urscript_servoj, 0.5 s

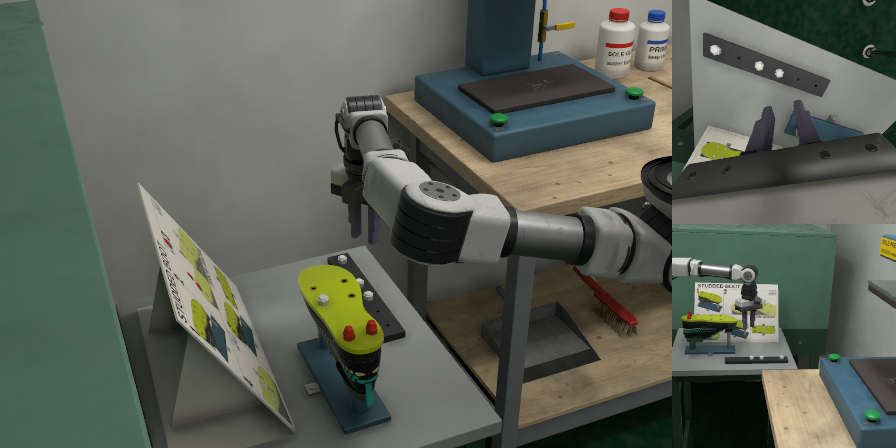R joints -47 104 90 99 77 88 43, 755 -33 949, 1 0 -100, -100 9 -1, 26. Torso joints 613. Base. Camera 125 1052 1717, 46 -72 -51, -85 -52 -3
servoj([-0.8146, 1.8103, 1.5736, 1.7311, 1.3408, 1.5277, 0.7517])
rq_move(194)
set_torso([0.613])
set_base([0.000, 0.000, 0.0000])

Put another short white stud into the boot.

servoj([-0.7527, 1.7202, 1.7349, 1.7346, 1.4559, 1.3794, 0.2472])
set_base([0.000, 0.000, -0.0001])
